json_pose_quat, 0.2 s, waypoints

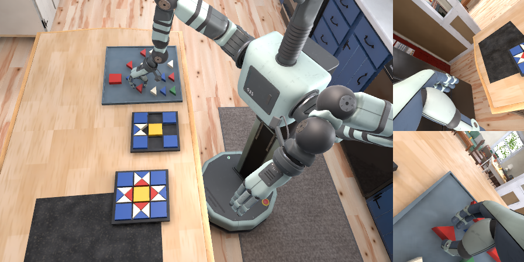R 390 -465 33, 1 0 -100, 83 -56 1, 31, tips 13 17 104, 20 61 106, 5 61 106, -8 34 55. L 474 281 412, 0 1 -100, -100 0 0, 81, tips 13 10 103, 18 -89 104, 3 -89 105, -11 -90 102. Base. Camera 760 390 1021, -38 -42 -82, -82 57 8
{"right": {"position": [0.390, -0.465, 0.033], "rotation": [0.002, 0.885, 0.466, 0.005], "gripper": 0.031, "thumb": [0.013, 0.017, 0.104], "index": [0.020, 0.061, 0.106], "middle": [0.005, 0.061, 0.106], "ring": [-0.008, 0.034, 0.055]}, "left": {"position": [0.474, 0.281, 0.412], "rotation": [0.001, -0.707, 0.708, 0.004], "gripper": 0.081, "thumb": [0.013, 0.010, 0.103], "index": [0.018, -0.089, 0.104], "middle": [0.003, -0.089, 0.105], "ring": [-0.011, -0.090, 0.102]}, "base": [0.000, 0.000, 0.000]}

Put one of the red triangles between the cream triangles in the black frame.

{"right": {"position": [0.390, -0.465, 0.027], "rotation": [0.002, 0.885, 0.466, 0.006], "thumb": [0.013, 0.018, 0.105], "index": [0.020, 0.060, 0.106], "middle": [0.005, 0.060, 0.105]}, "left": {"position": [0.473, 0.282, 0.417], "rotation": [0.005, -0.707, 0.708, -0.001]}}
